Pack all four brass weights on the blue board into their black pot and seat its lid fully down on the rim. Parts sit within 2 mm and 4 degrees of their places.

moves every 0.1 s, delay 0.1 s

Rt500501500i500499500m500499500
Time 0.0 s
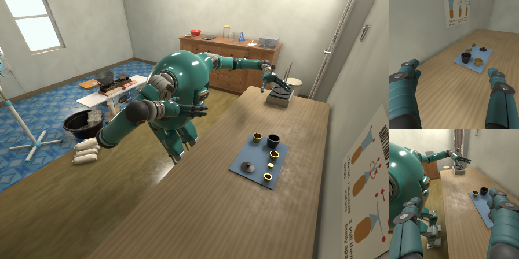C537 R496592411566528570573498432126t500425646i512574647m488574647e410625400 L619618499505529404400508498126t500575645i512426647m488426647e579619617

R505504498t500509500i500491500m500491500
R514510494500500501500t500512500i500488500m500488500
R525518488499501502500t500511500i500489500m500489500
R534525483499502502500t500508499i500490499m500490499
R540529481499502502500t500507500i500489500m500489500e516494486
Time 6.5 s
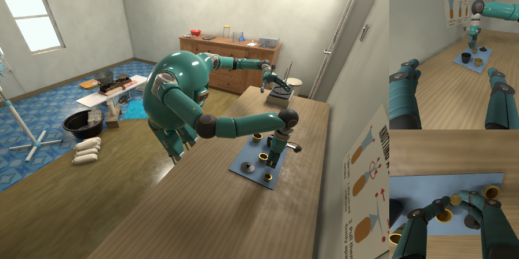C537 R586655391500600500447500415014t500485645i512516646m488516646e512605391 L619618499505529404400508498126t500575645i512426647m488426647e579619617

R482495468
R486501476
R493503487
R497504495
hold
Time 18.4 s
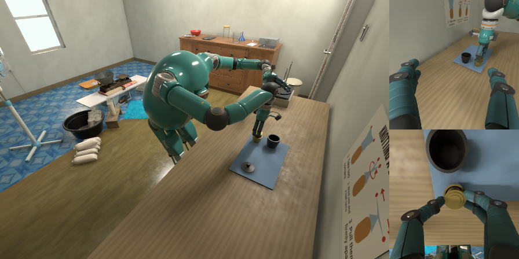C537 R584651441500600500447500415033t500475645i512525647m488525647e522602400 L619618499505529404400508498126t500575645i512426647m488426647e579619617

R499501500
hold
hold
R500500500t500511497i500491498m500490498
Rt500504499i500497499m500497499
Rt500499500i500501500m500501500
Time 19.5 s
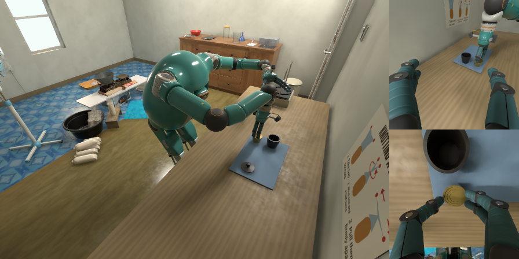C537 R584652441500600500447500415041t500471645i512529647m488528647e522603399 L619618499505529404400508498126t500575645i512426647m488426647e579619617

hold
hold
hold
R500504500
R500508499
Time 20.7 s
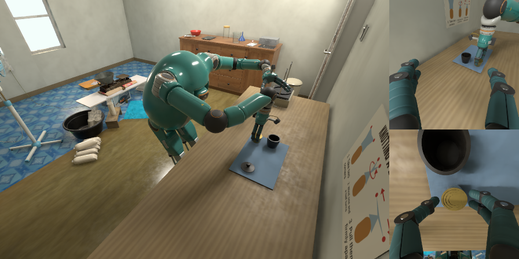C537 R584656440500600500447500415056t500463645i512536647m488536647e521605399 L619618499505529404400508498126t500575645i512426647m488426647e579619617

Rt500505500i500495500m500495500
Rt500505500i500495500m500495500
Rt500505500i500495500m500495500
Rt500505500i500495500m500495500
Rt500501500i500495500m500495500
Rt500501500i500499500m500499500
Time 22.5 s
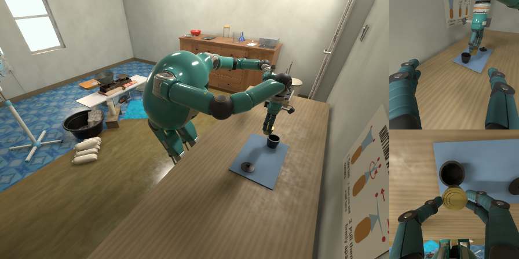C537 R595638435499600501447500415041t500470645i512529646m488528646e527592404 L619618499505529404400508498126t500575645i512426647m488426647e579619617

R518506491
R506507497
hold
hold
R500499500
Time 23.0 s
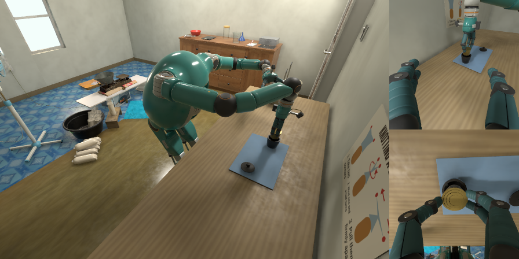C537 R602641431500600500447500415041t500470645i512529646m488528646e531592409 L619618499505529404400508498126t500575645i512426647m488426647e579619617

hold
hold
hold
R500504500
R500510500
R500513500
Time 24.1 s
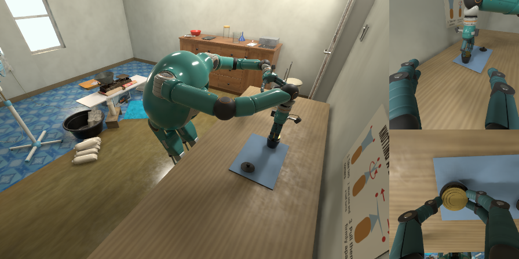C537 R602649431500600500447500415041t500470645i512529646m488528646e531596409 L619618499505529404400508498126t500575645i512426647m488426647e579619617

hold
R499498500
R499499500t500516496i500487497m500487497
Rt500506499i500495499m500496499
R500499500t500499500i500501500m500501500
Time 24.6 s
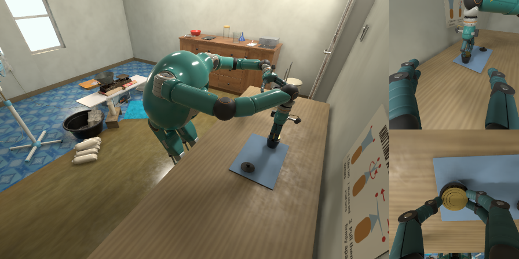C537 R602649431500600500447500415041t500470645i512529646m488528646e531596409 L619618499505529404400508498126t500575645i512426647m488426647e579619617

Rt500498500i500502500m500502500
Rt500497500i500504500m500503500
Rt500497500i500504500m500505500
Rt500497500i500504500
Rt500498500
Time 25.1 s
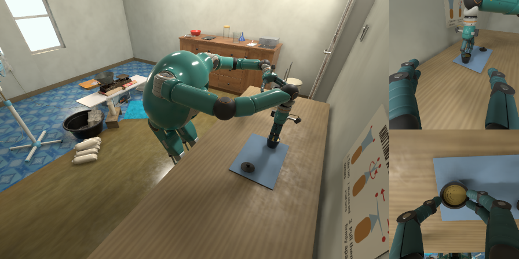C537 R602649431500600500447500415048t500467645i512532646m488531646e531596409 L619618499505529404400508498126t500575645i512426647m488426647e579619617

R500500500
R500495500t500499500
R500490500
R500490500
R500494500
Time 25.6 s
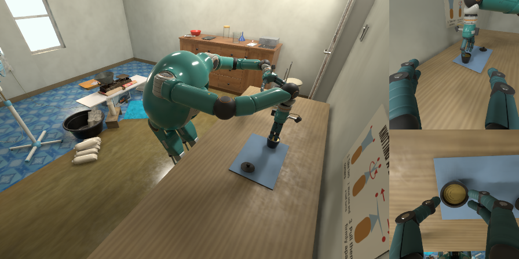C537 R602646431500600500447500415052t500465645i512534646m488534646e531595409 L619618499505529404400508498126t500575645i512426647m488426647e579619617

R500497500
hold
hold
hold
R492500493498500498500t500508500i500492500m500492500
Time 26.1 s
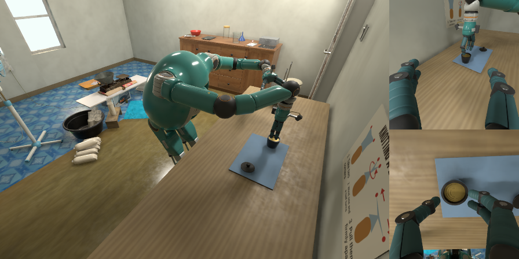C537 R602645431500600500447500415052t500465645i512534646m488534646e531594409 L619618499505529404400508498126t500575645i512426647m488426647e579619617

R482500484495500496500t500512500i500488500m500488500
R472500474493499494500t500512500i500488500m500488500
R465500468491499492500t500502500i500498500m500498500
R460500465490499491500t500509497i500493498m500493498
R459500465489499491500t500501500i500499500m500499500
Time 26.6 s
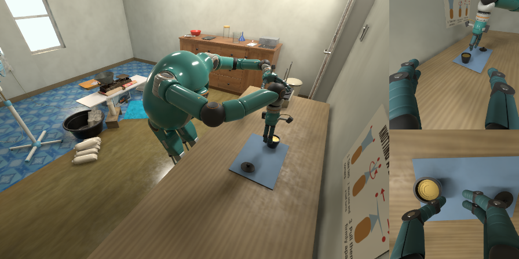C537 R588645419511599488447495415032t500475645i512524646m488524647e518594395 L619618499505529404400508498126t500575645i512426647m488426647e579619617

R459500465489499491500t500510497i500492498m500492498
R460501466490499491500t500500502i500499501m500499501
R461501466489499491500t500504500i500497500m500497500
R466504470489499491500t500510497i500492498m500492498
R475512478493499495500t500498501i500500501m500500501
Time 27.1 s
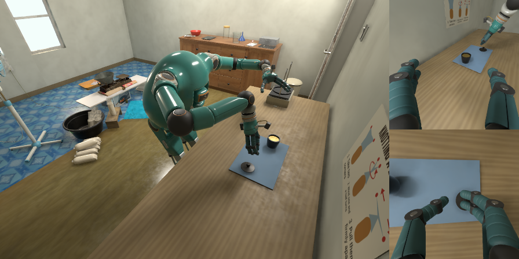C537 R567645399529590468447487416020t500482645i512519646m488519646e489592379 L619618499505529404400508498126t500575645i512426647m488426647e579619617

R485518487i500502501m500502501
R494516494
R499510498500500500500
R500505500
hold
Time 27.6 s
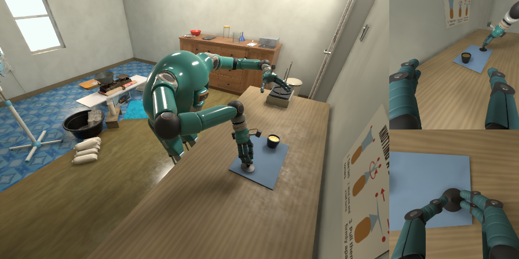C537 R561652394532588465448486416023t500479646i512519646m488519647e478594377 L619618499505529404400508498126t500575645i512426647m488426647e579619617

R500500500
hold
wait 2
R500509500
R499518500
R499517500
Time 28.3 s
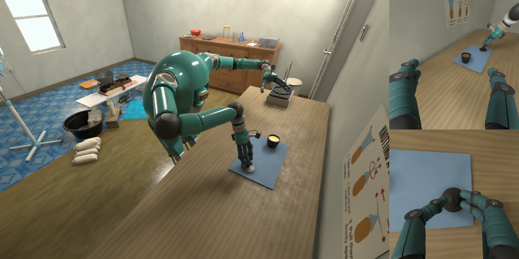C537 R561655394532588465448486416023t500479646i512519647m488519647e478595377 L619618499505529404400508498126t500575645i512426647m488426647e579619617

R500511500
R500505500
hold
hold
Rt500505500i500495500m500495500
hold
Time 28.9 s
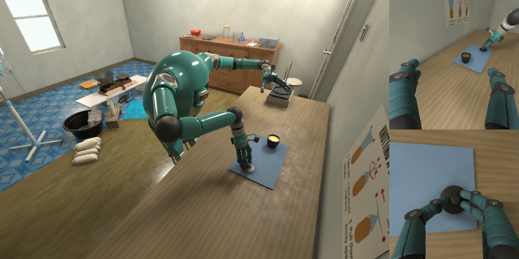C537 R561659394532588465448486416023t500479646i512519647m488519647e478597377 L619618499505529404400508498126t500575645i512426647m488426647e579619617

Rt500506500i500495500m500495500
Rt500506500i500495500m500495500
Rt500505500i500495500m500495500
Rt500506500i500495500m500495500
Rt500502499i500498499m500499499
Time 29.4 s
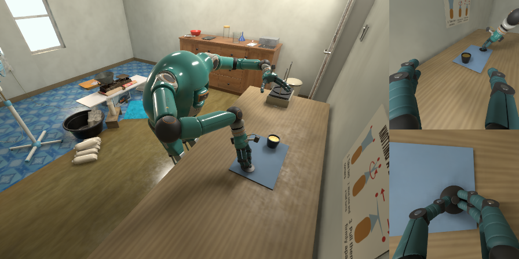C537 R561659394532588465448486416011t500486646i512514647m488513647e478597377 L619618499505529404400508498126t500575645i512426647m488426647e579619617

Rt500505497i500496498m500497498
Rt500508496i500493497m500494497
Rt500510496
R500494500i500493497m500494498
R500484501
R502472503
R505463505t500507497i500495498e505481501
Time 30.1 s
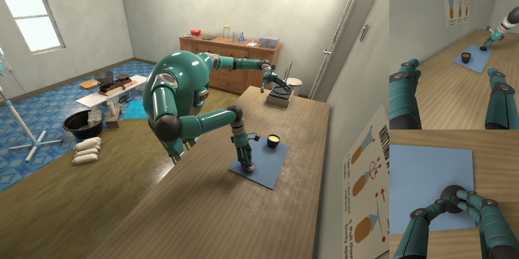C537 R561656394532588465448486416008t500488645i512513646m488513646e478596377 L619618499505529404400508498126t500575645i512426647m488426647e579619617

R512463512500499500500i500494498
R520471522500498501500t500508497m500493498
R528482531501496501500
R534491537501495501500
R536498539500495501500
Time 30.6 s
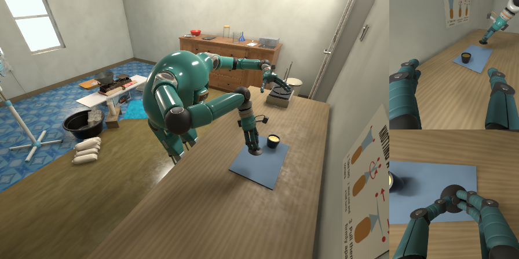C537 R569640404533588467451486414008t500488645i512512646m488513647e489590380 L619618499505529404400508498126t500575645i512426647m488426647e579619617

R537500540500495501500
R536500540500495501500
R536499540501494501500
R532501535501495500500
R525504527500497500500
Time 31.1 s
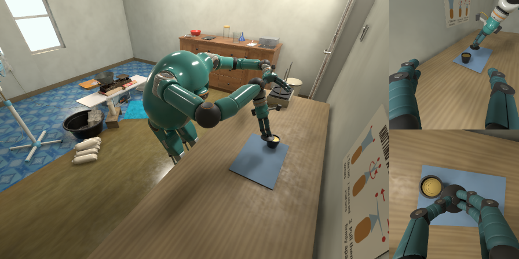C537 R590639426533589470460485410008t500488645i512512646m488513647e515592393 L619618499505529404400508498126t500575645i512426647m488426647e579619617

R516505517500498500500
R507506507
R501506501
hold
hold
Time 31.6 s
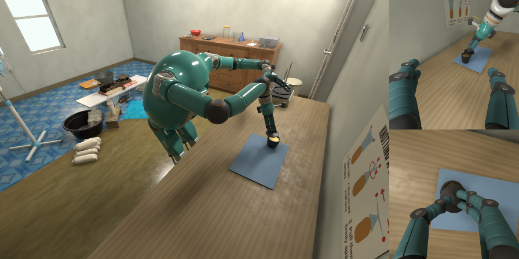C537 R597642434534590472463485408008t500488645i512512646m488512647e523594399 L619618499505529404400508498126t500575645i512426647m488426647e579619617

hold
hold
R500500500
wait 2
R506503498501500502500
R511507496503500504500
R509508497
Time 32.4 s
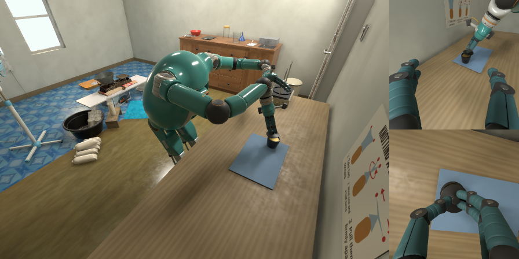C537 R599643433532591473463486408008t500488645i512512646m488512647e523594400 L619618499505529404400508498126t500575645i512426647m488426647e579619617

R505507498501500501500
R502506499
R500506500
R500506500
R500506500
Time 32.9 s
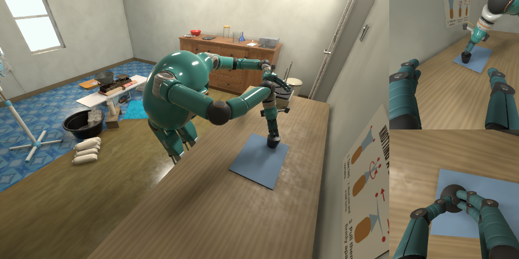C537 R601647432531592475464487408008t500488645i512512646m488513647e524596401 L619618499505529404400508498126t500575645i512426647m488426647e579619617

hold
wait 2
R499502500500500501500t500504498i500497499m500496498
Rt500499500i500499500m500500501
Rt500498500i500502500m500502500
Rt500497500i500503500m500503500
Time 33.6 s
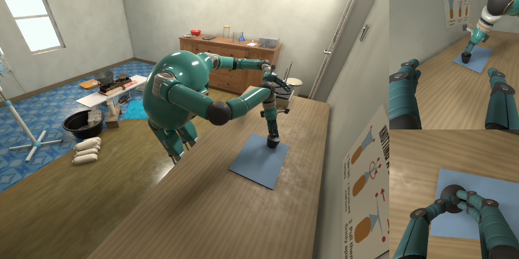C537 R601648432531592475464486408009t500487646i512513647m488513647e524597401 L619618499505529404400508498126t500575645i512426647m488426647e579619617

Rt500496500i500504500m500504500
Rt500491500i500508500m500509500
Rt500489500i500508500m500510500
R500502500t500489500i500505500m500510500
Rt500491501m500503500
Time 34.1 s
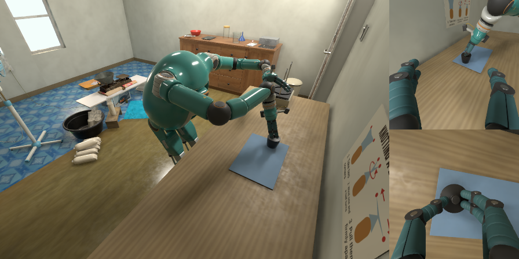C537 R601648432531592475464486408025t500480645i512521647m488521646e524597401 L619618499505529404400508498126t500575645i512426647m488426647e579619617

Rt500492501
R499496501m500498500
R499485501
R494472501501500498500t500500501
R485464502504499495500t500504500
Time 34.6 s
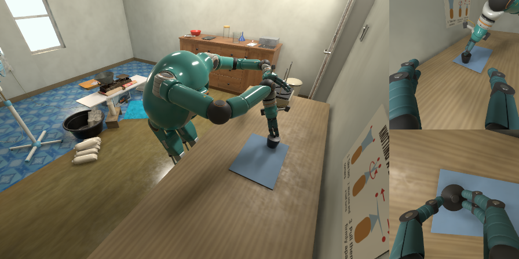C537 R601643433531592475464487408034t500472645i512522647m488523646e524596401 L619618499505529404400508498126t500575645i512426647m488426647e579619617

R476461502507499492500t500505500
R468460503509499490500
R469465504509499491500e469487477
R474472504507500493500
R482480503505500495500
